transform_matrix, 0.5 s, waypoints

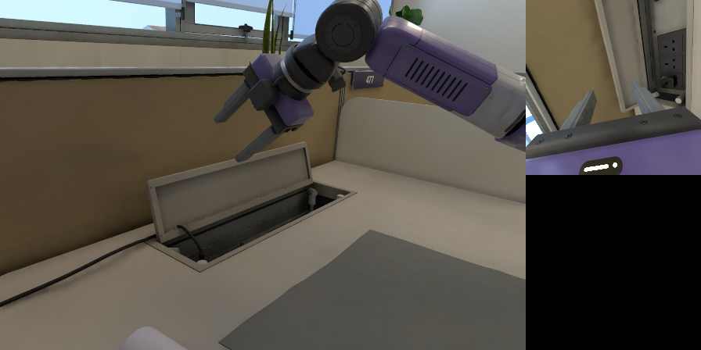R 773 -223 176, 75 0 -66, -66 0 -75, 66. Camera 316 266 316, 60 -75 -30, -77 -63 5
matrix: -0.001 -0.665 0.747 0.773 -1.000 -0.001 -0.002 -0.223 0.001 -0.747 -0.665 0.176; gripper: 0.066

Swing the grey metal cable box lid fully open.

done
